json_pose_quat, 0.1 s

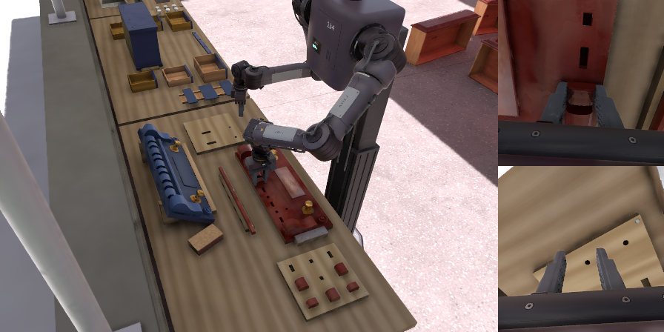R 290 -340 104, 0 0 -100, 44 90 0, 37. L 360 37 37, 0 0 -100, 100 0 0, 33. Base. Camera 827 1035 1137, -28 -68 -68, -93 38 1
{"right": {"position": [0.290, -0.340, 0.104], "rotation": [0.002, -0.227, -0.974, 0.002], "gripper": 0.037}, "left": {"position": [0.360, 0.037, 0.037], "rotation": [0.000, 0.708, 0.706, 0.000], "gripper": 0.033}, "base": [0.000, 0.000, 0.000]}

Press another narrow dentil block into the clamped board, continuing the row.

{"left": {"position": [0.360, 0.038, 0.029], "rotation": [-0.001, 0.708, 0.706, -0.001], "gripper": 0.000}}
